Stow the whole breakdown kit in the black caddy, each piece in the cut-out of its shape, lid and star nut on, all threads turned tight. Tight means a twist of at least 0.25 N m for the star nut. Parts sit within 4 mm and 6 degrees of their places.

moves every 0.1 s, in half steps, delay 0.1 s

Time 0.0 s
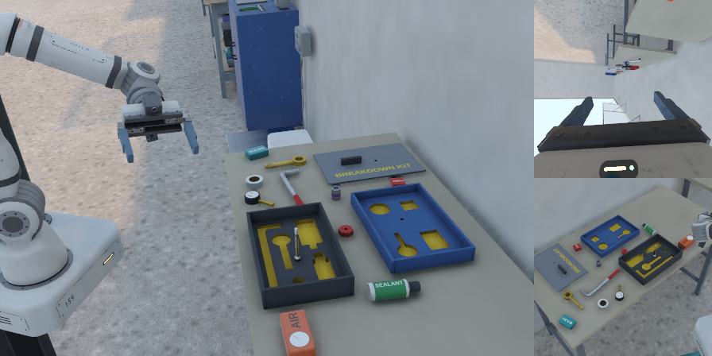C529 R450596460534532411592511539110e350539486

hold
B500500505
B500500519
B500500539
R499500503 B500500561
B500500576
R501500502 B501500587
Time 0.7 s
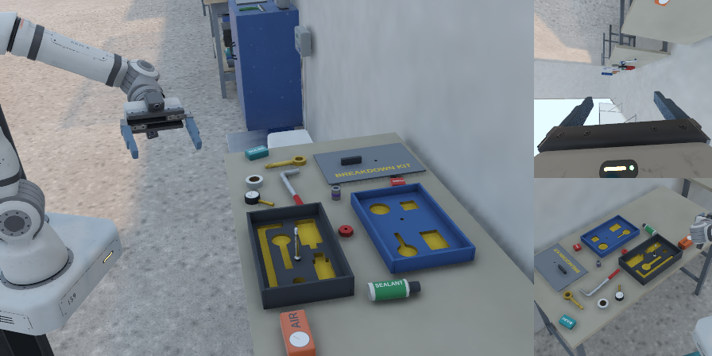C529 R452596466538532413589511544110e351539486

R501500502 B501500587
B502500580
B501500565
B501500544
R501500497 B503500526
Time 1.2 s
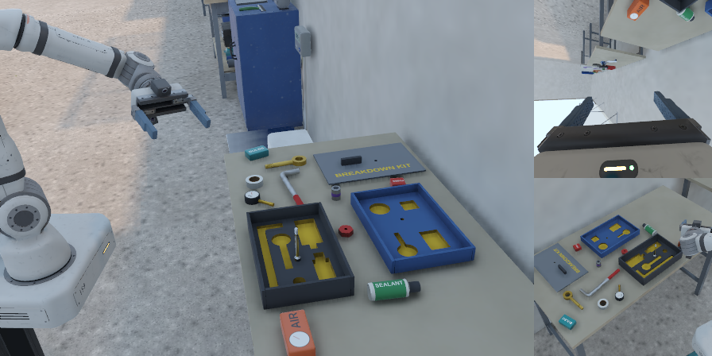C529 R455596489555532422579511560110e352539489

B510500515
B519500510
R505502497 B528500507
B536500506
B542500505
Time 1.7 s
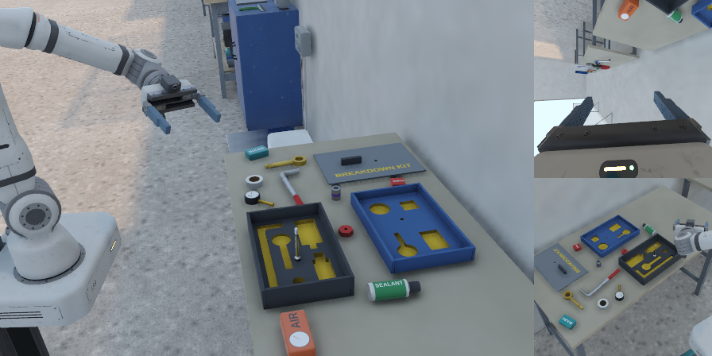C529 R462596492557532425577511563110e359539489

R501500502 B547500505
B552500505
B555501505
B555501505
B554501504
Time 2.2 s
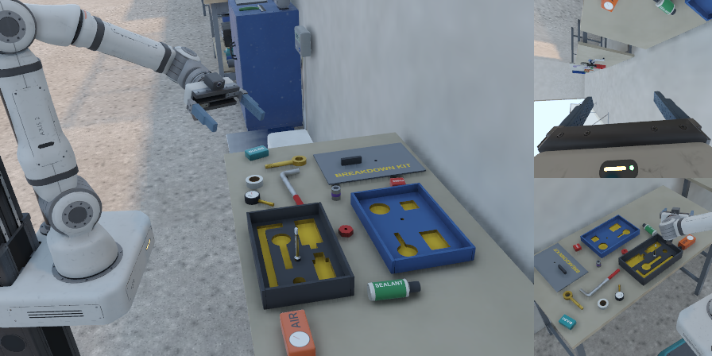C529 R487596492558532425577511563110e384539488

B552501503
B548501502
B543501502
B536501501
B529501500
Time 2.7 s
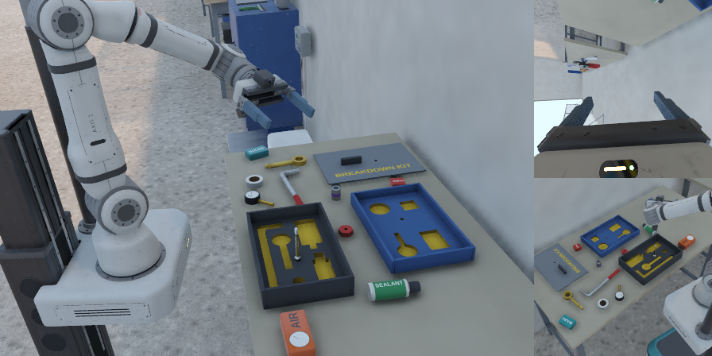C529 R512596492558532425576511564110e409539487

B520502499
B511502499
B503502505
B500502520
B500502540
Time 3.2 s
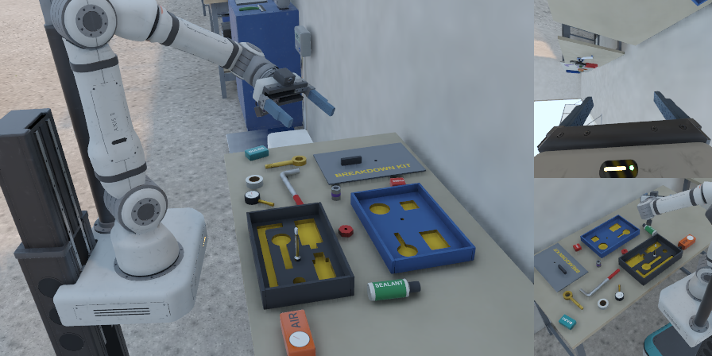C529 R521596492558532425576511564110e418539487

R501500502 B500502558
B500501565
R498500501 B500502561
B500502546
hold
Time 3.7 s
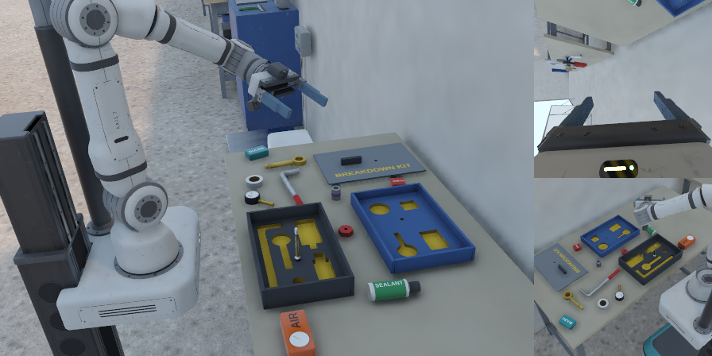C529 R519596506567532433568511573110e418539489

hold
R501500497
hold
hold
hold
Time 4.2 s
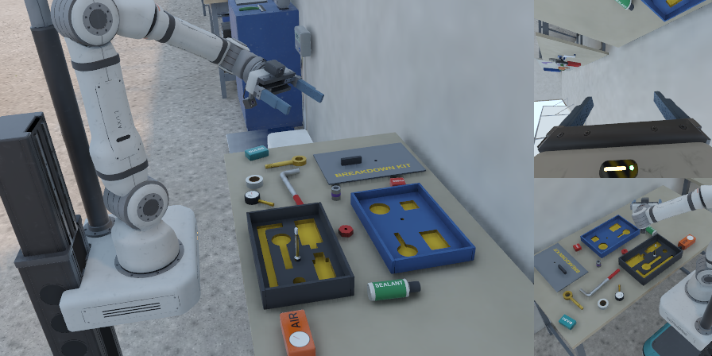C529 R519596510570532436565511575110e418539489

hold
hold
R502520513509504506460 B500500500
R501542528516508513460
R504570550526512521460
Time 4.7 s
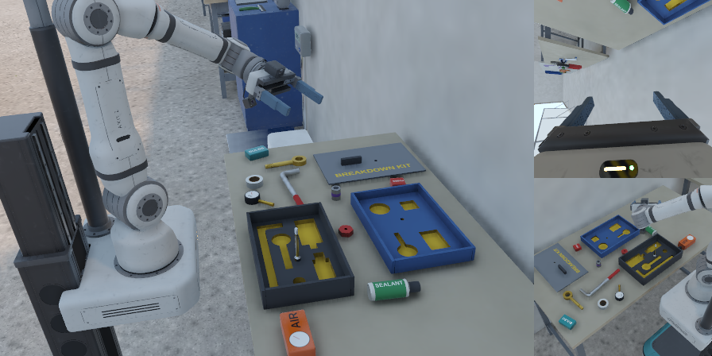C529 R519599512568536436566510575103e419539490

R503588563534514526460
R497598576540518529460
R493600585542520528460
R491596592542522528464
R486592595542522528500
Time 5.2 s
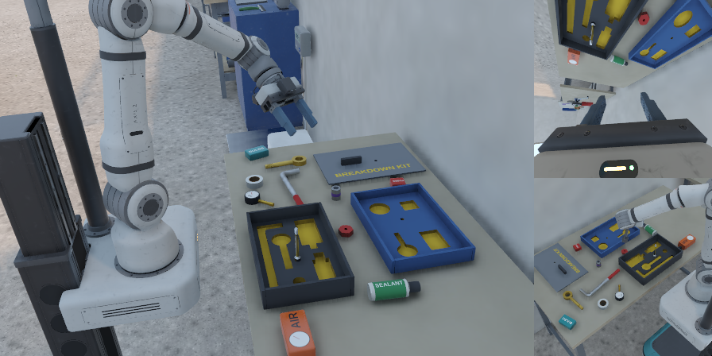C529 R518622530547568444574504567058e431540502

R483586599541522526500
R484582604540522524500
R483576606540524524500
R483572609540526524500
R482568612539526523500
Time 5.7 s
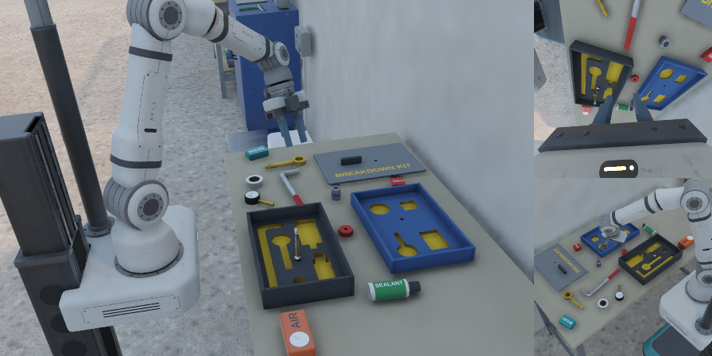C529 R514643556519592465586502551036e445545516

R484564615536528522500
R487558611536528522500
R489550605532526520500
R493536581526520514500
R495524558518514510500
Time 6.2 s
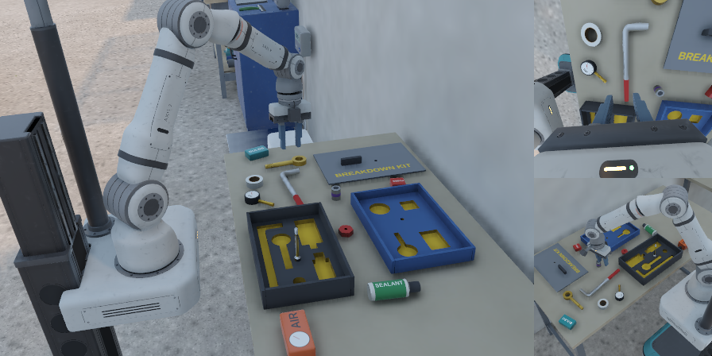C529 R510658584496600491595507531036e457553529

R498510530510508505500
hold
hold
hold
hold
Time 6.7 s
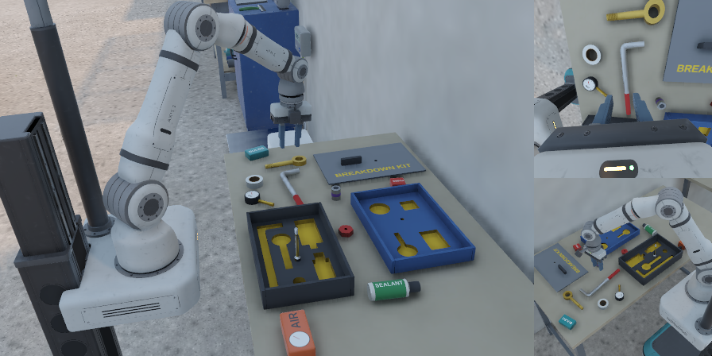C529 R510660589492600498596508526036e459556532

hold
R499508498e500508500
R499522498e500522500
R500538500e500538500
R501550502e501546502
R500556500e504548502
